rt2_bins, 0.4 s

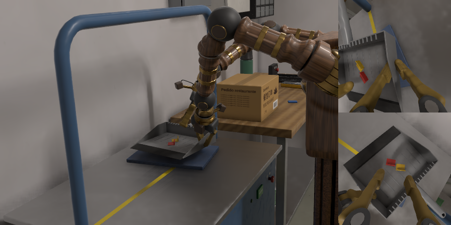R 585 73 147, 44 18 -88, 38 -92 0, 50. L 497 96 83, 23 -44 -87, -96 4 -28, 3. Camera -117 1375 581, 49 -83 -26, -87 -50 -5

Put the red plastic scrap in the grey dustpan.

0 92 60 128 128 127 128 129 136 113 113 127 128 173 255
